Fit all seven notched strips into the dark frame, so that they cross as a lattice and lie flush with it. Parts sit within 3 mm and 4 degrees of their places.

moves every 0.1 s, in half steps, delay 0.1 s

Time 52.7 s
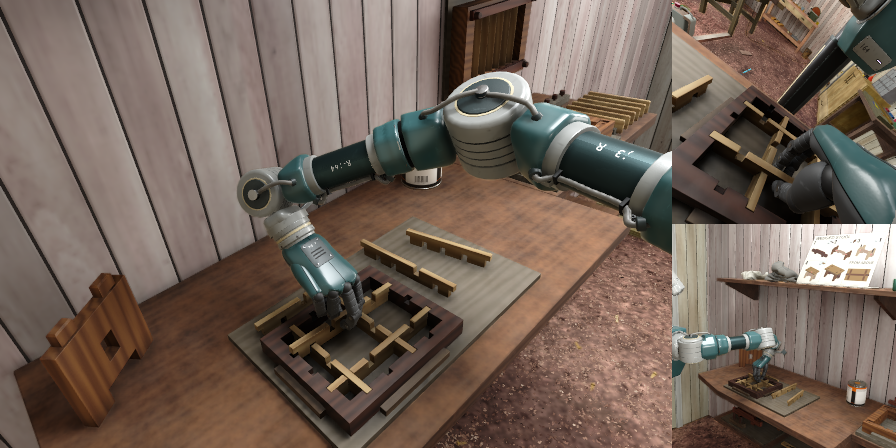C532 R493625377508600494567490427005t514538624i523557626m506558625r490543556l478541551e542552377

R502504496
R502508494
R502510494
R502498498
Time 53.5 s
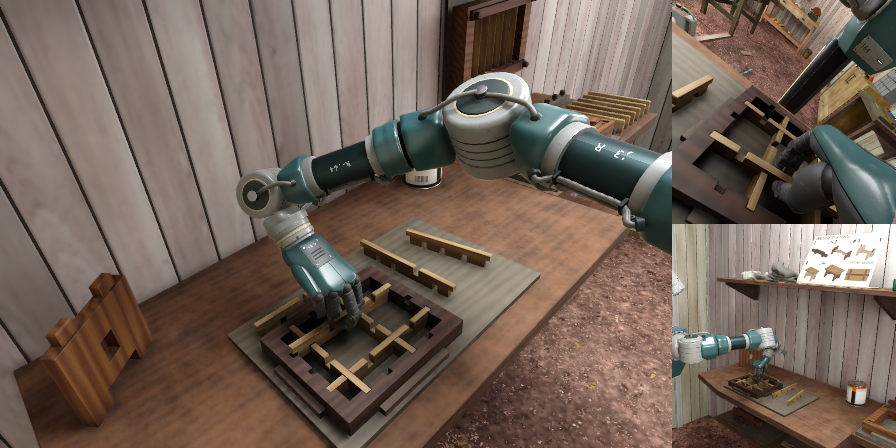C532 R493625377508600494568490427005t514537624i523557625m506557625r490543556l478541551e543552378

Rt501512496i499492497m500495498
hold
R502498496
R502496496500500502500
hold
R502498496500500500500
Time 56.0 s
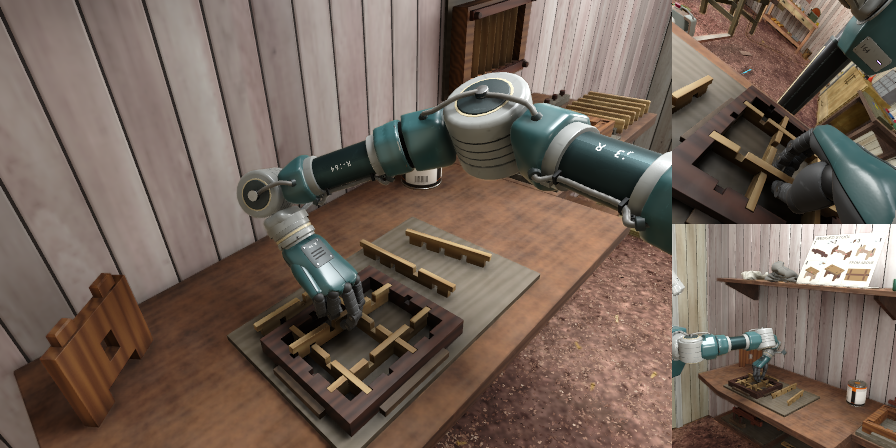C532 R493625377508599494567490427005t514537624i524557625m506557625r490543556l478541551e543552378

R504500494
R502500496
R500502498500500498500
R498504498
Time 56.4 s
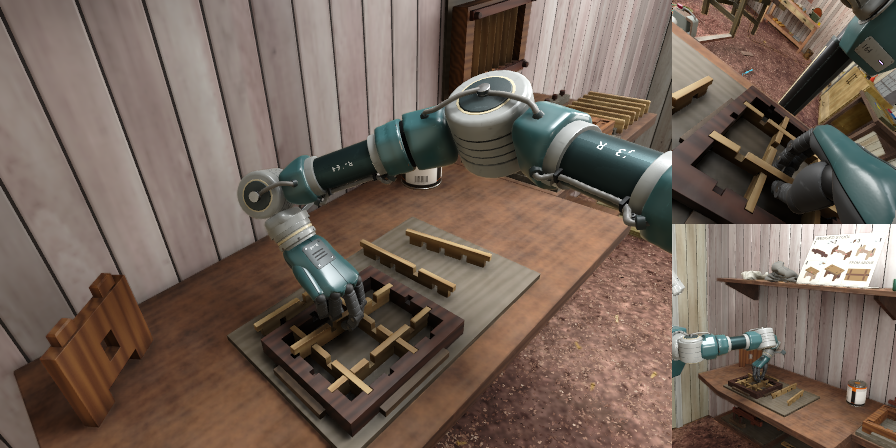C532 R494625377508600495568491427005t514537624i524557625m506557625r490543556l478541551e543552378

R496508498
R496510496
R498512496
R500498498
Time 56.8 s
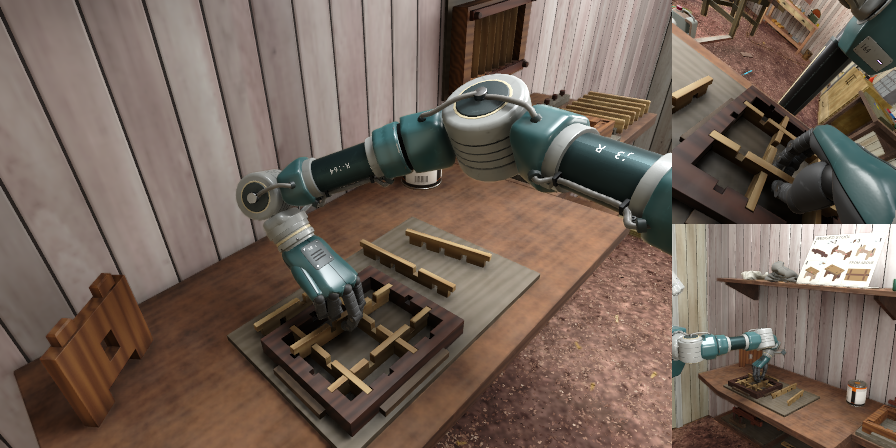C532 R493625377509599494568490427005t515537624i524557625m506557625r490543556l478541551e542553377

R500498498
hold
hold
hold
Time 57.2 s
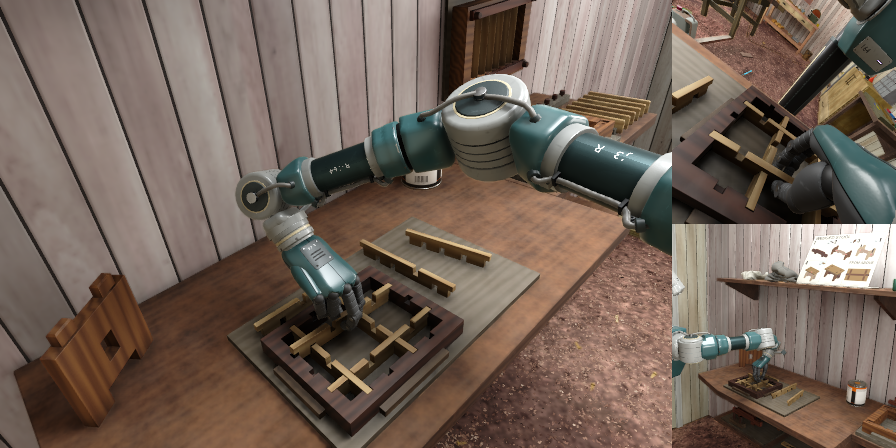C532 R493625377509599494568490427005t515537624i524557625m506557625r490543556l478541551e542553377

hold
R500498496500500502500
R500496498500500504500
hold
R502498496
R504500494502500498500
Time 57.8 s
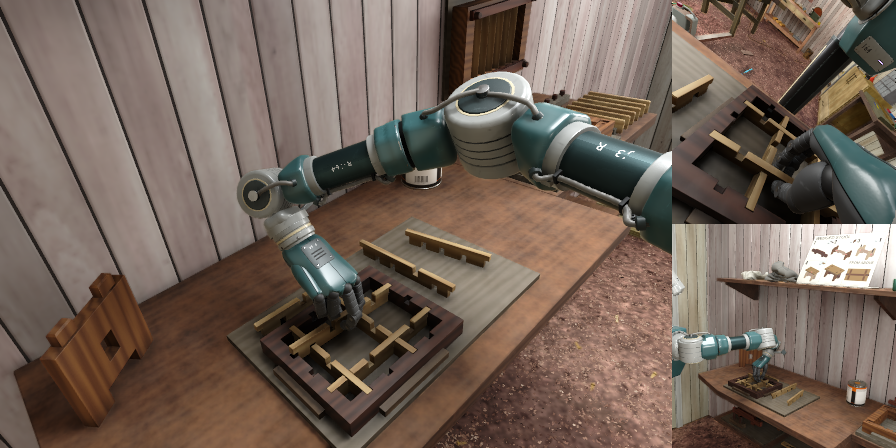C532 R493625377507600494568491427005t515537624i524557625m506557625r490543556l478541551e543552378

R504500492
hold
R502502496
R500504498
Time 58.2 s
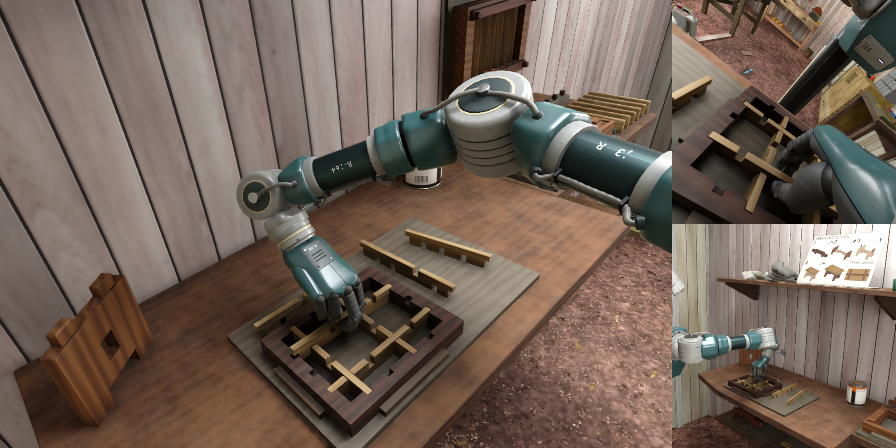C532 R493625376508600495568491427005t514537624i524557625m506557625r490543556l478541551e543552378

R498506500
R498508500
R498512500
hold
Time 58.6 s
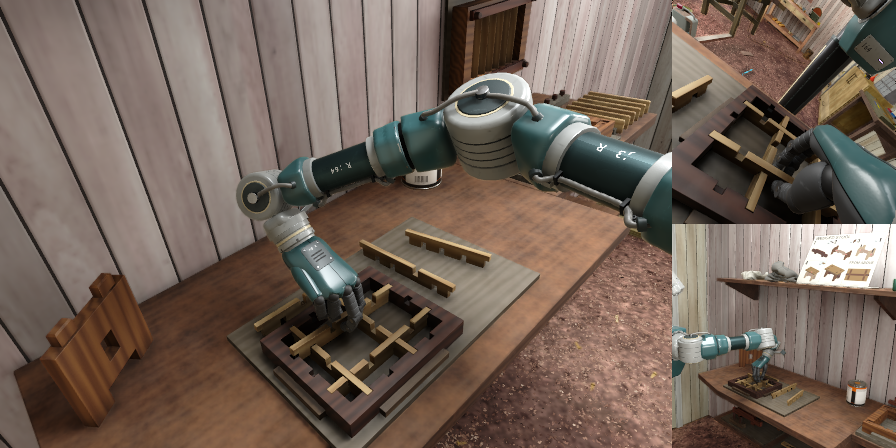C532 R493625376508600495568491427005t515537624i524557625m506557625r490543556l478541551e543553378

R500498498
hold
hold
hold
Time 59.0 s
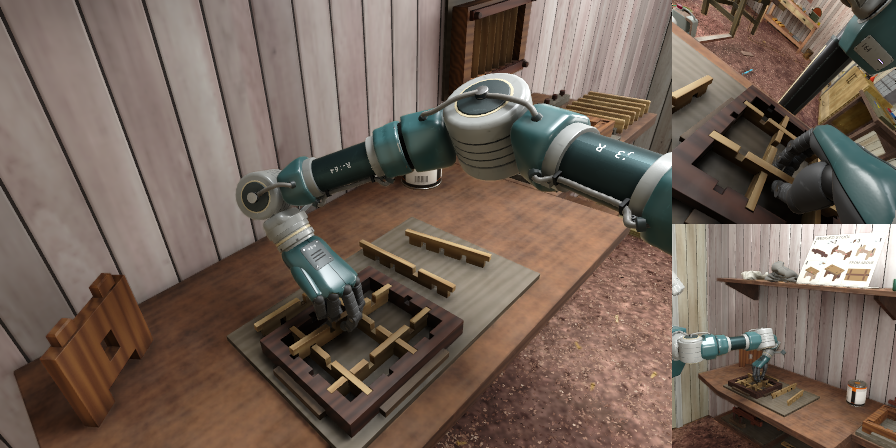C532 R493625376508600495568491427005t515537624i524557625m506557625r490543556l478541551e543553378

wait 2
R500500500
R502496502498500502500
hold
R504498498
R504500494
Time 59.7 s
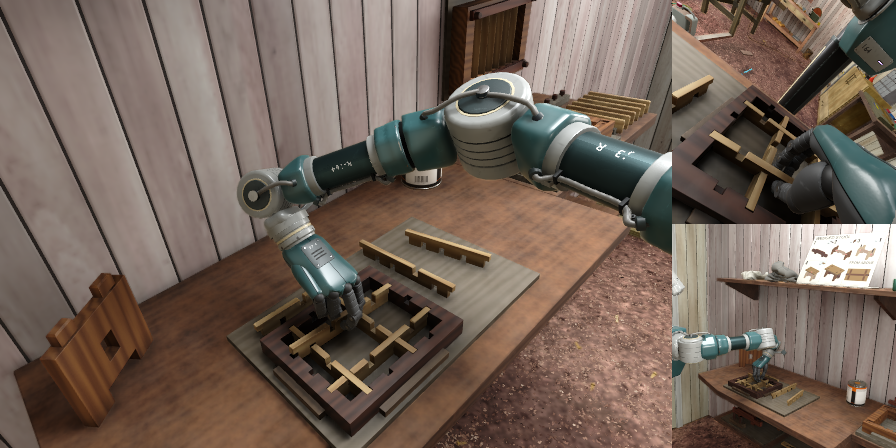C532 R493625377507600494568491427005t514537624i524557625m506557625r490543556l478541551e543552378

R504500492502500498500
hold
R502500496
R500502498
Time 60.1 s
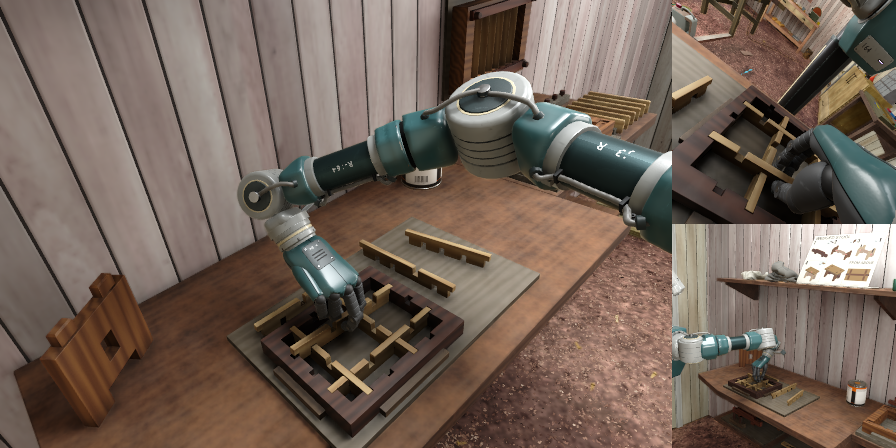C532 R494625376508600495568491427005t514537624i524557625m506557625r490543556l478541551e543552378

R498506500t502512497i498491497
R496508500
R498512500
R498514500
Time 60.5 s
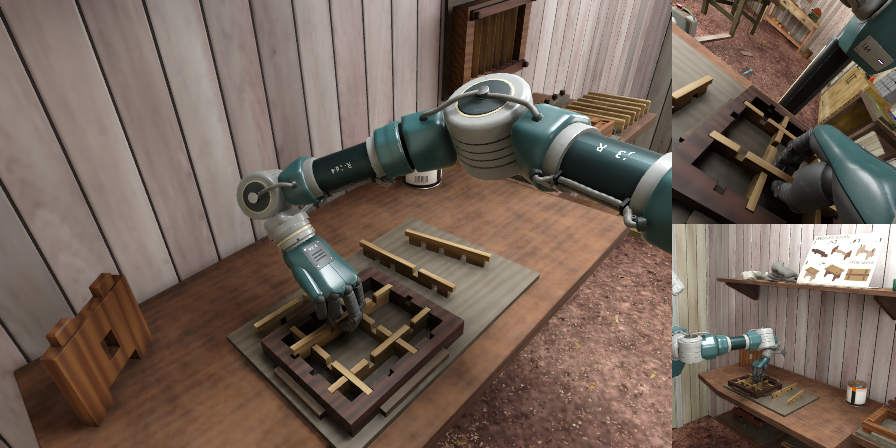C532 R493625376508600494568490427005t515538624i524557625m506557625r490543556l478541551e543553378

R500500498
R500498498
hold
hold
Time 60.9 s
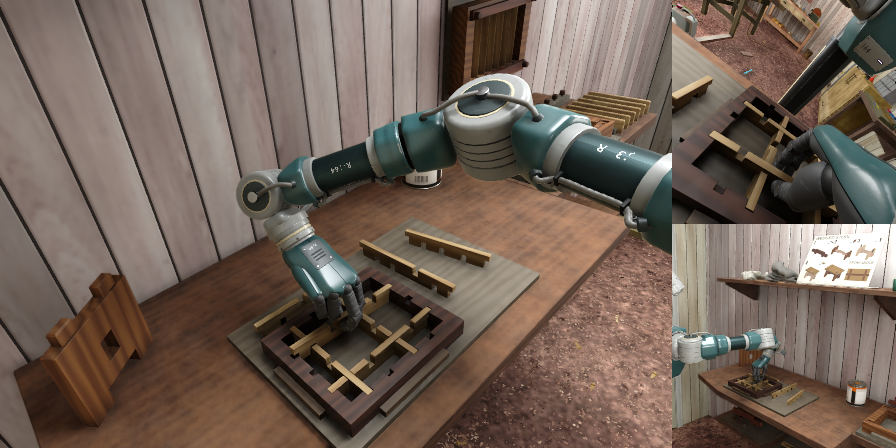C532 R493625377508599494568490427005t515537625i524557626m506557625r490543556l478541551e543553378

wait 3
R500498498502500498500
R500494496504500496500
R500494496506500496500
R500492496506500496500
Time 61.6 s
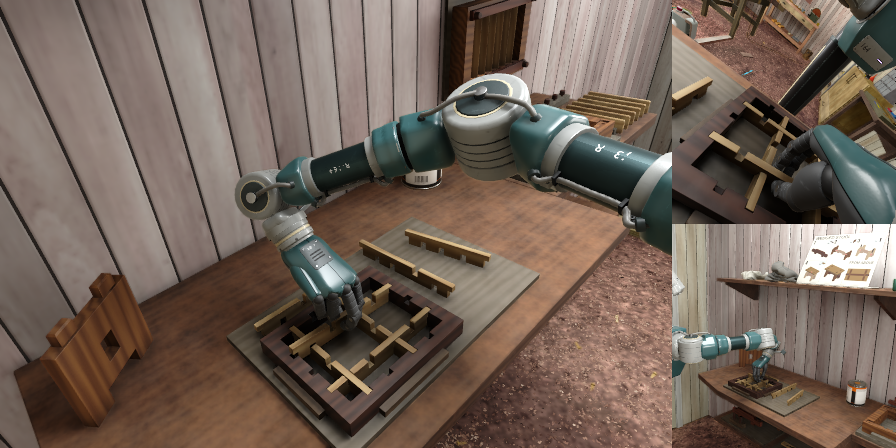C532 R493625377509599495568490427005t515537625i524557625m506557625r490543556l478541551e542553377

R502494496504500496500
Rt501513496m500496499
R502500498502500498500
R500500498502500498500
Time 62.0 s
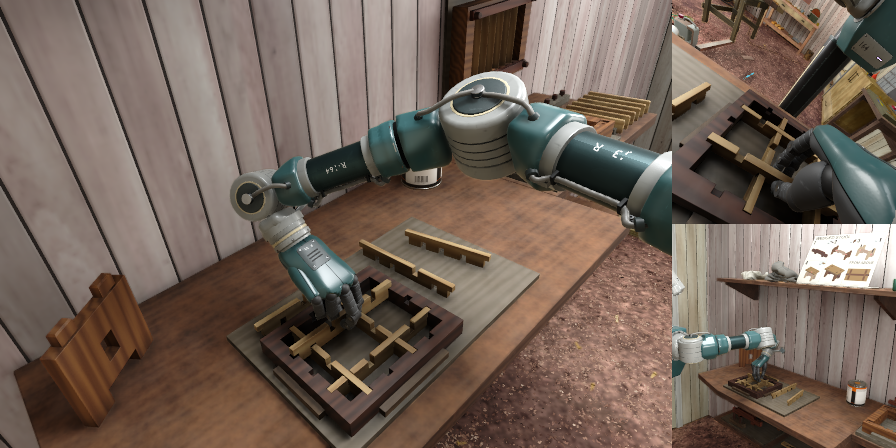C532 R493624376512599498567490427005t515537625i523556625m506557625r490543556l478541551e541552377

R500500498502500498500
hold
hold
hold
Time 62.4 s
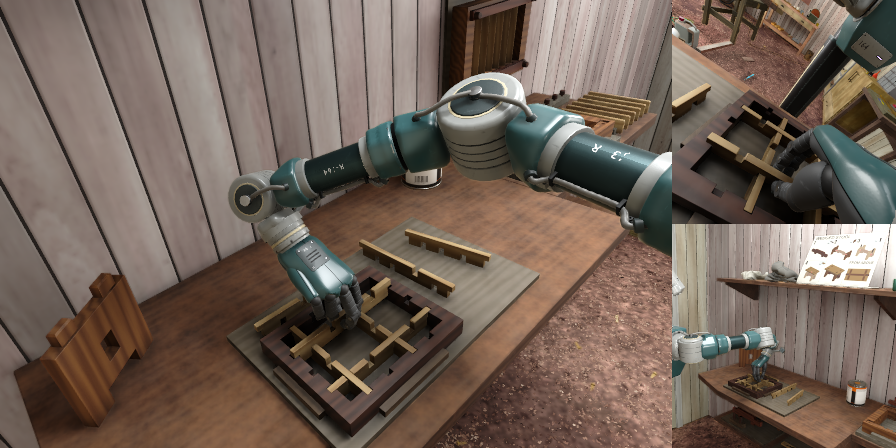C532 R493624377513599499567490427005t514537625i523556625m506557625r490543556l478541551e541552376

R500498496500502500500
hold
R502500496500504500500
hold
R502502498
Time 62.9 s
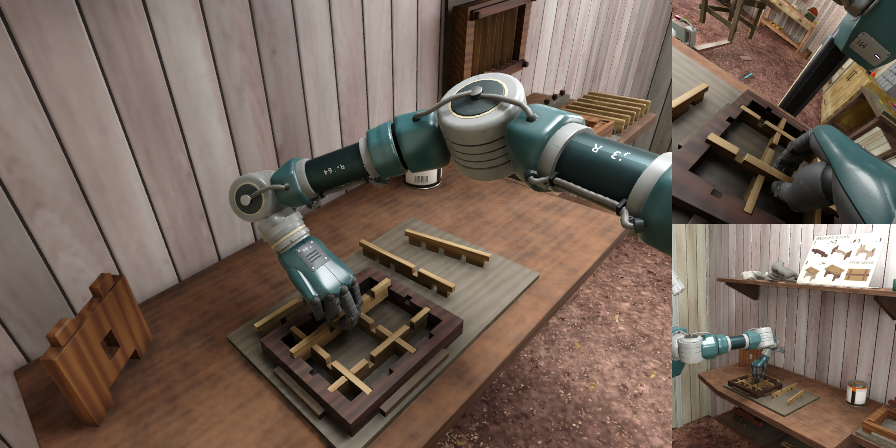C532 R493624376513599499566490425005t514537625i523556625m506557625r490543556l478541551e541552377

R500502498
R500502498
R500504498
R502506498
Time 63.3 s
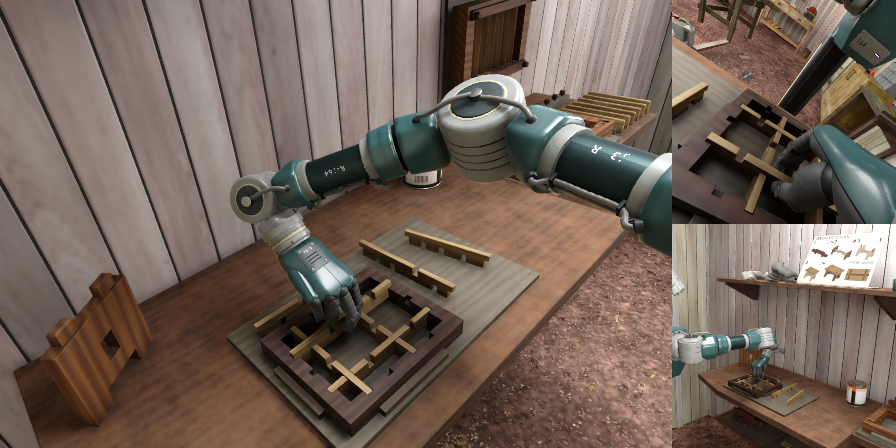C532 R493625376513599499566490425005t514537625i523556625m506557625r490543556l478541551e541553377

R502508496
R500506496
R500506498
R500504498
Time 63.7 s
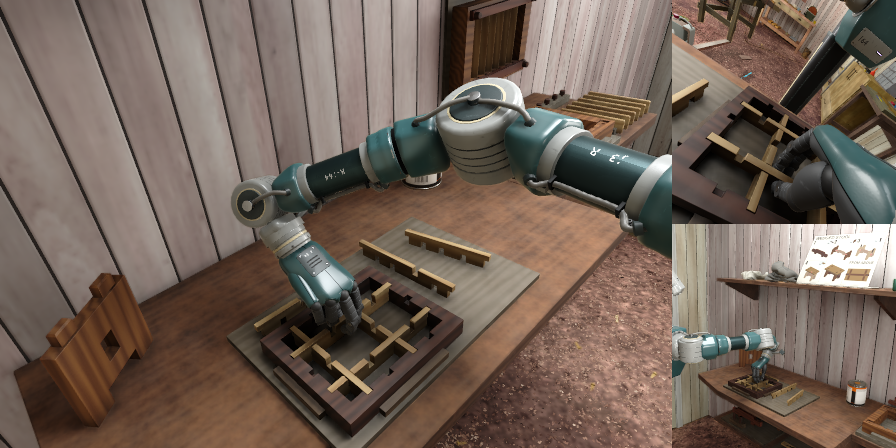C532 R493627376513599499566490425005t514537625i523556625m506557625r490543556l478541551e540553376

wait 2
Rt502509497i499495498m500497499
R502498498t500503499i500498499m500499499
Rt500499500i500501500m500501500
Rt500499500i500501500m500502500
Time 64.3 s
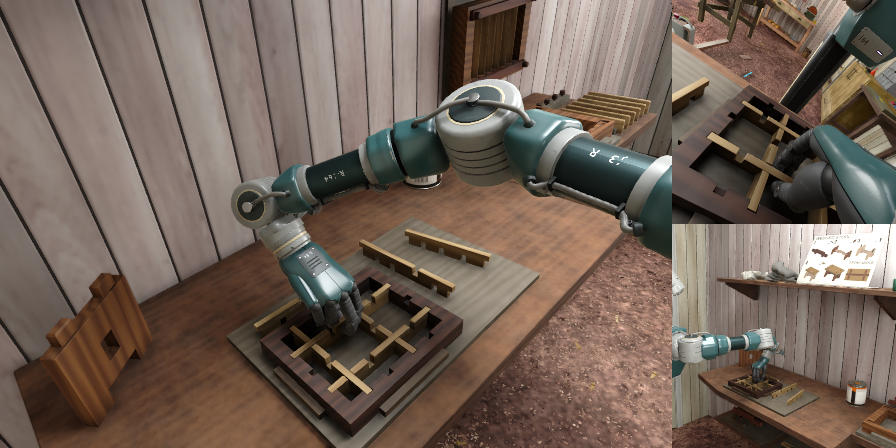C532 R493627376513599499566490425006t514536625i524557625m506557625r490543556l478541551e540554376

Rt500498500i500502500m500502500
R500498496t500498500i500502500m500503500
Rt500495500i500505500m500504500r500499502l500499501
Rt501497500i500503500m500502500r500498504l500499503
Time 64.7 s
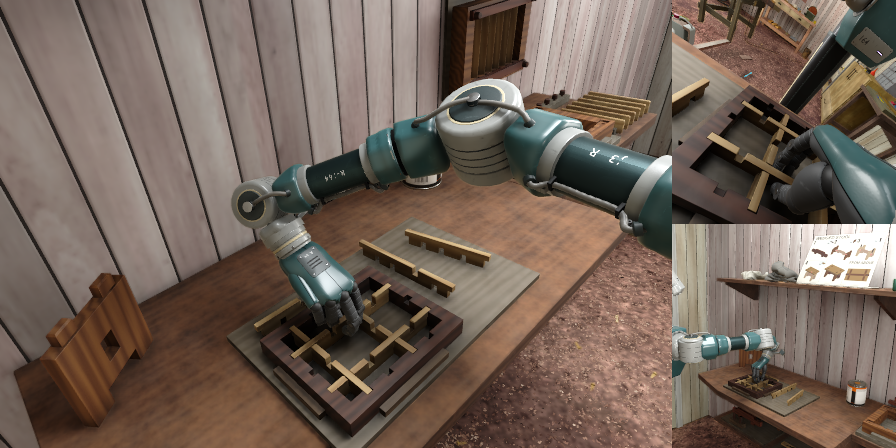C532 R493627376513599499566490425011t514534625i524559625m506560625r490543556l478541551e540554376

Rm500501500r500497505l500499503
R502498498t501500499r500499506l501499505
R502492498
R502484498t500499500i500502500m500502500r500500503l500500503
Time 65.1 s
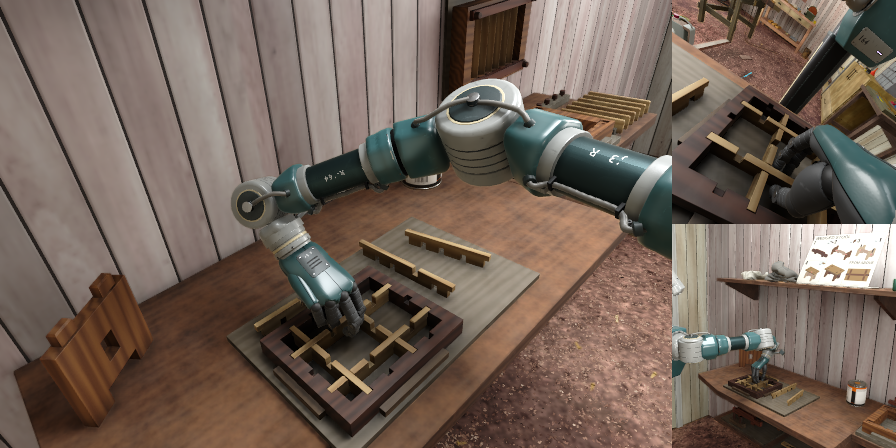C532 R493627376513599499566490425016t515531625i524562625m506562625r490541560l478540554e540554376

R500462498r500500502l500500502
R500444498500498500500r500500502l500500502
R498442498500488502500r500500502
R496452498500474500500
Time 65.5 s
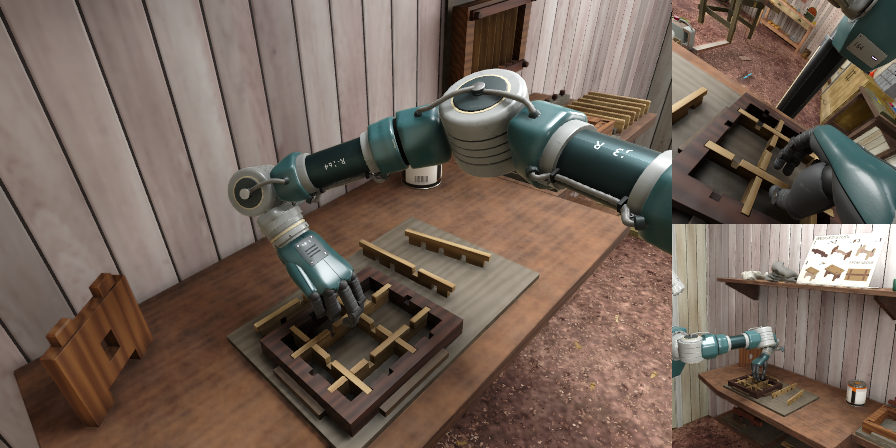C532 R493622376513599499566490425019t515530625i524564625m506564625r490541564l478540558e541550377

R490466500500458500500
R488474503500446500500
R486484503500438502500
R486490505500432502500l500499501e469472475
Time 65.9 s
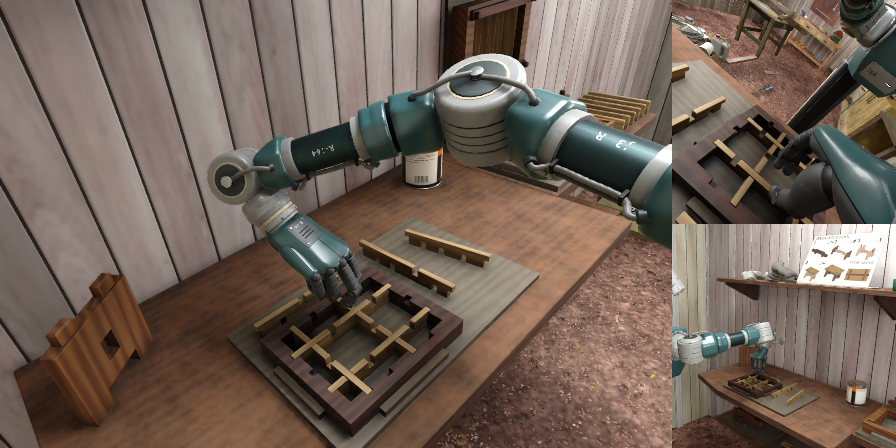C532 R491613377512599501583490445019t515530625i524564625m506564625r490541566l478540559e538546374

R484494505500428500500e471462471
R484494505500428500500
R484496503500428500500
R484498505500428500500
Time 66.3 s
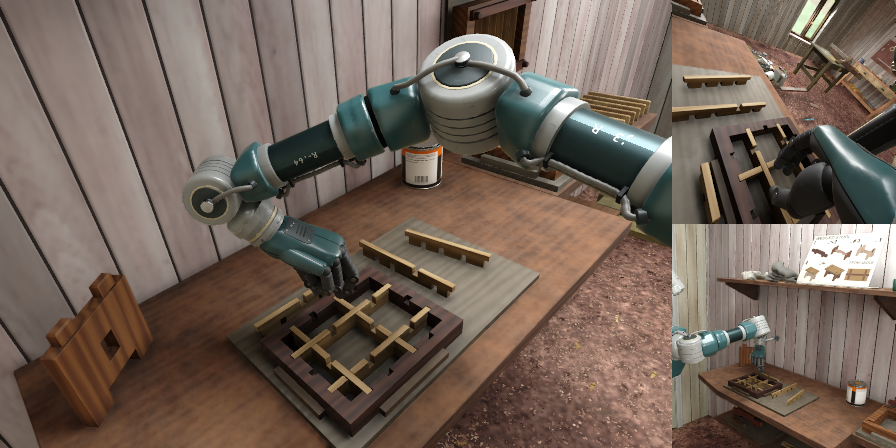C532 R488611379510599506599491491019t515530625i524564625m506564625r490541566l478539560e533539370

R484498507500428500500
R484496505498430500500
R484498505498430500500
R484498507500430500500
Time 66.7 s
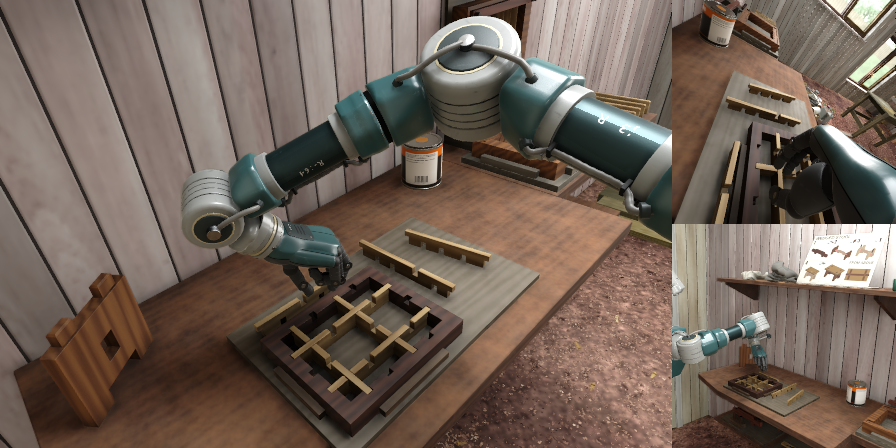C532 R485611380506599509593491535019t515530625i524564625m506564625r490541566l478539560e534535369

R484500507500428498500
R484498505500428498500
R484500505498428498500
R484500507500430500500
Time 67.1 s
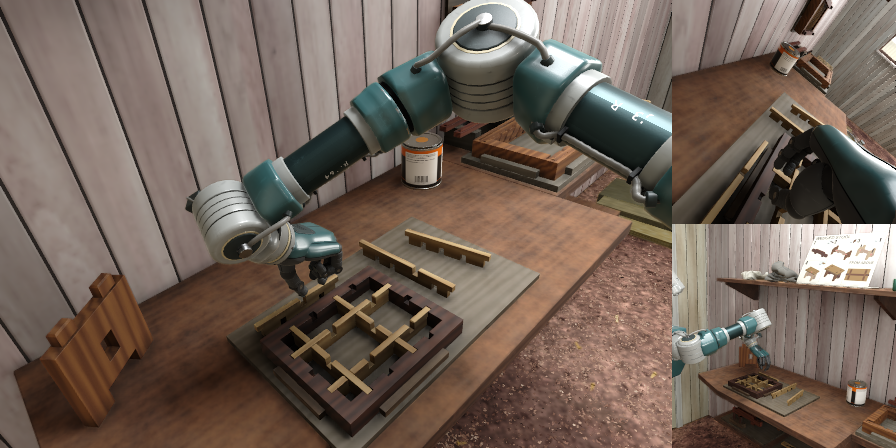C532 R481611382502600509560491579019t515530625i524564625m506564625r490541566l478539560e538531371

R484500507500430498500
R484500507500430498500e547500526
R484500507500428498500e551506528
R484504507500428498500e558520533
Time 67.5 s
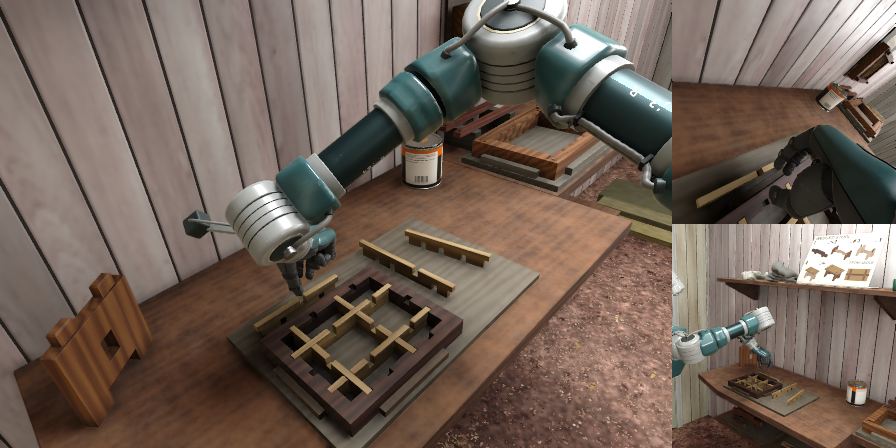C532 R478612384499600508515492599019t515530625i524564625m506564625r490541566l478539560e546529375

R484506507500430498500e560526533
R484508507502430498500
R486512507502436500500
R488514505502444500500
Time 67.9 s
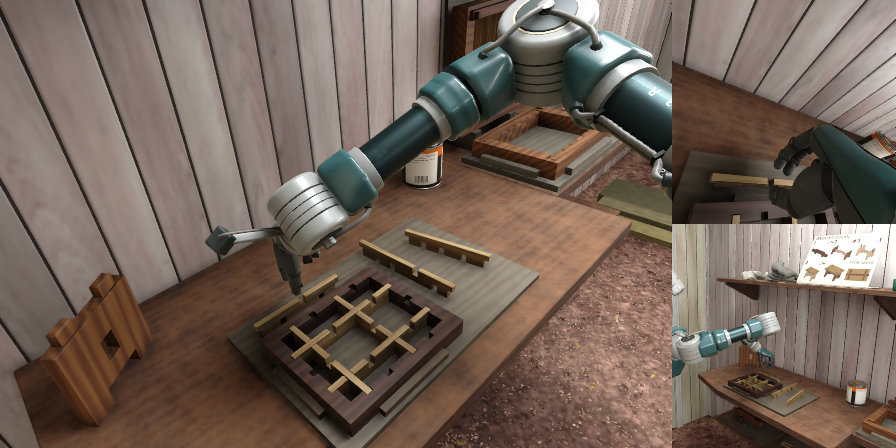C532 R474613386497600507465493594019t515530625i524564625m506564625r490541566l478539560e558532381

R490522502500456500500e533528517
R492526502500468500500e523540515
R498520500500484500500e517532511
R500508498500494500500
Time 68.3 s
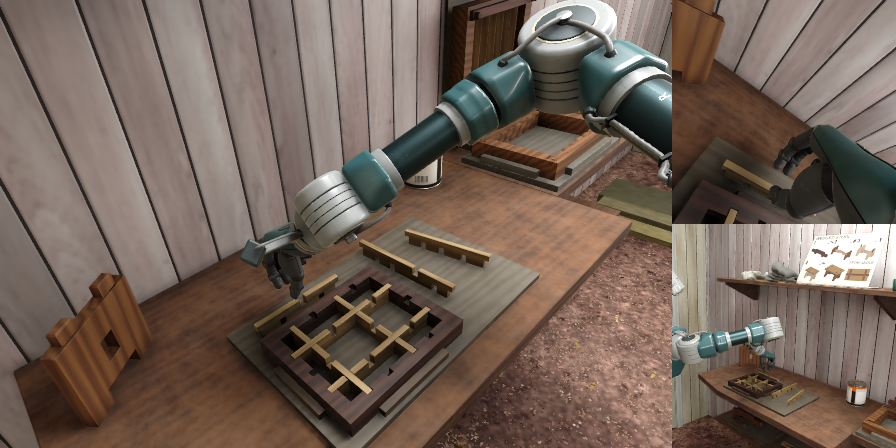C532 R472617387495600506437493577019t515530625i524564625m506564625r490541566l478539560e564537384

hold
hold
hold
R502512498
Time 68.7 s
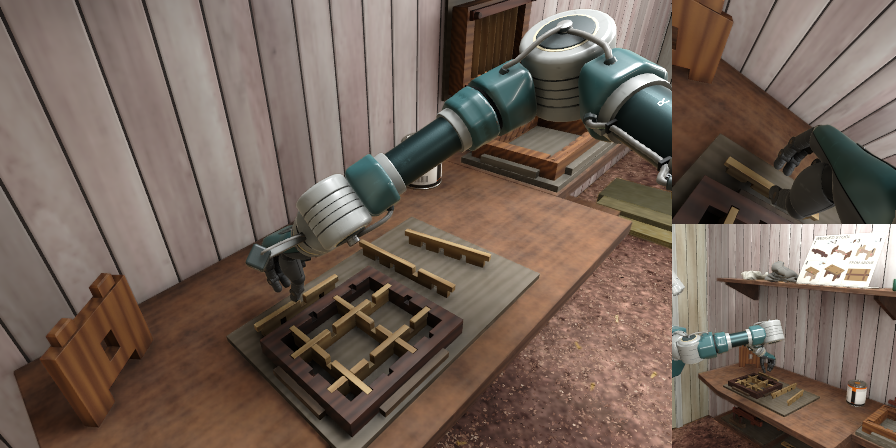C532 R472619387495600505435493575019t515530625i524564625m506564625r490541566l478539560e565539385

R502524496
R502530496
R500524498
R500518498
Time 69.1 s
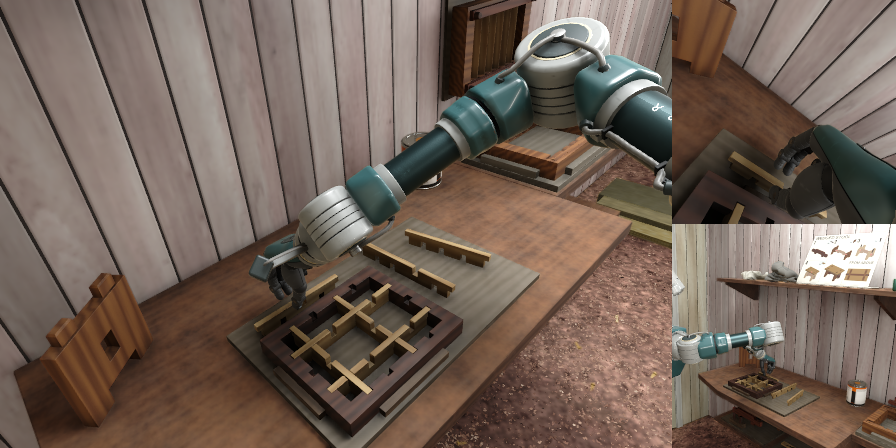C532 R472623387495600505435493575019t515530625i524564625m506564625r490541566l478539560e564541385

R498512500
R498510500
R498510500t500504500i500497500m500497500
R498508500t500507500i500495500m500495500
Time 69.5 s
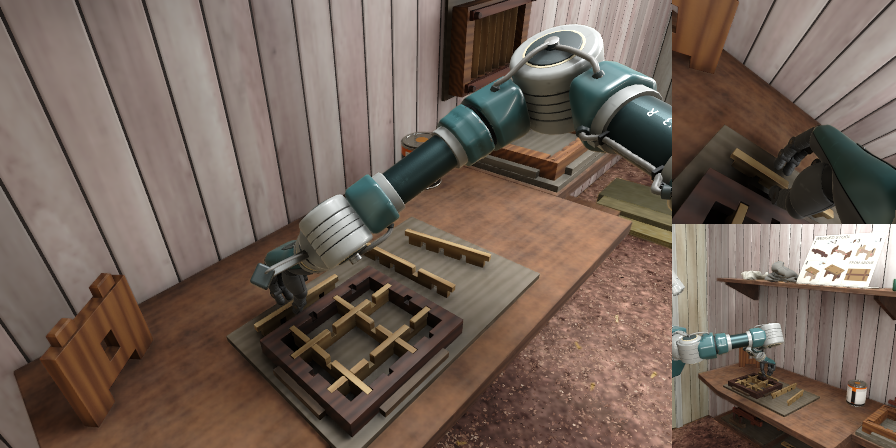C532 R472626387495600505435493576019t515530625i524564625m506564625r490541566l478539560e563543385

R498504500i500495500m500495500
R502502496t500506500i500495500m500494500
R506500492t500506500i500495500m500494500
Rt500502499i500499499m500499499
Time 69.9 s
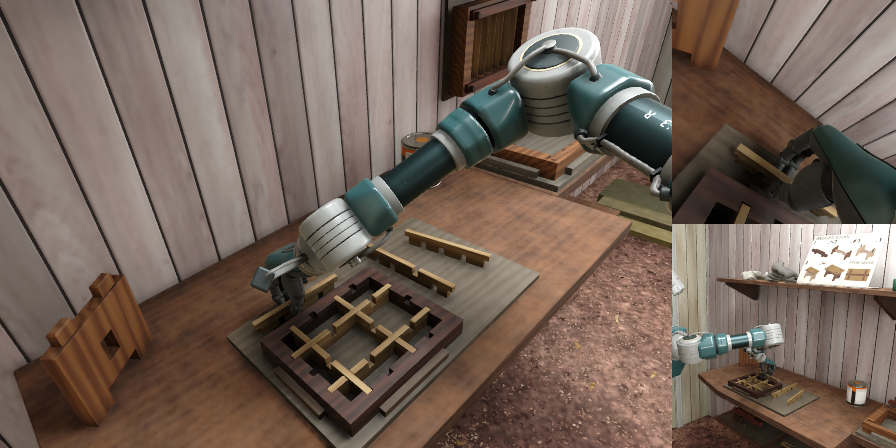C532 R472627387495600505435493575008t515536625i524559626m506559626r490541566l478539560e563544385

Rt501507497i499497499m500498498r500500499l501501499
Rt501512495i499495498m499495497r500500497l501501497
Rt501515495i499493498m499493497
Rr500500497l501500497
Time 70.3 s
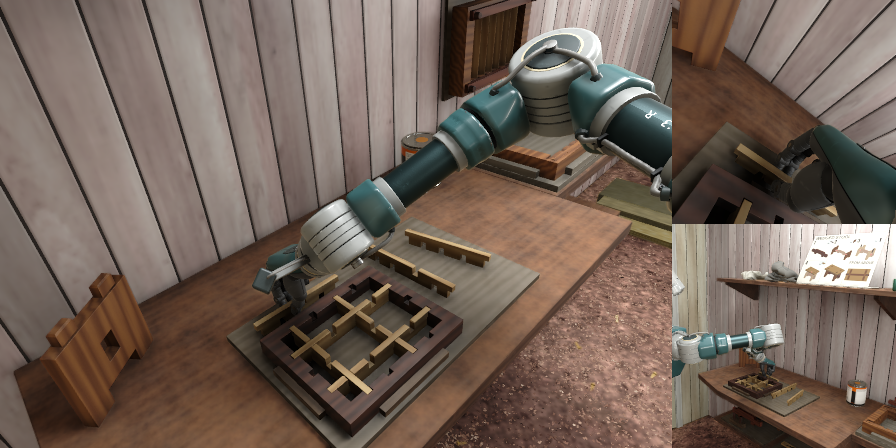C532 R472627387495600505435493576006t515538624i524558626m506558625r490541564l479540558e563544385

R500492498r500500497l500500498
R500480498l500500498
R500458496r500500497l500500498
R502434496
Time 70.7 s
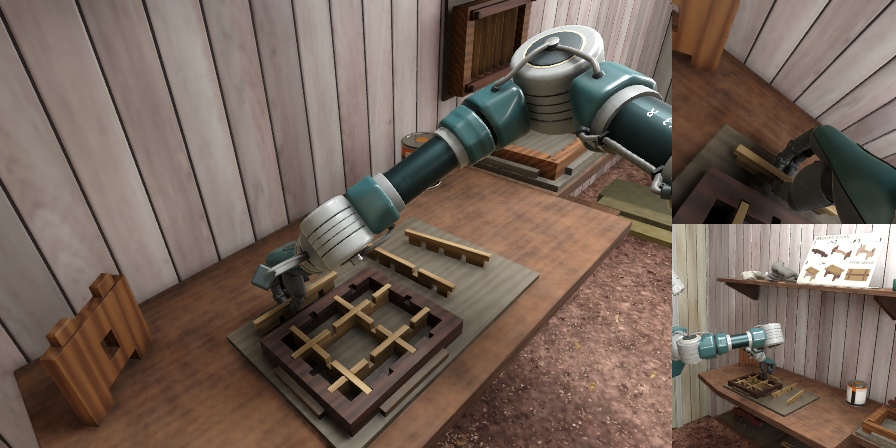C532 R472626387495600505435493576005t515538624i524558626m506558625r490541561l479540555e564543385

R506426498500506500500t502513495r500500497l500501498
R516436497500516500500e512466495
R526456493500530500500e502472494
R538470492500546500500r499501498l500501498
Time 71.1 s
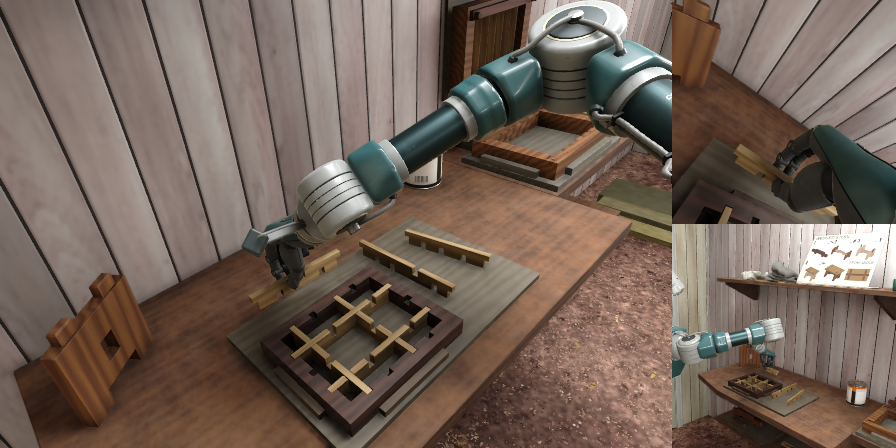C532 R474612387495600506441493580005t515538624i524558626m506558625r490540558l479541553e567537385

R546482490500556500500
R552488490500564500500
R554494490500568500500i498493497r500502499
R556498491500570500500
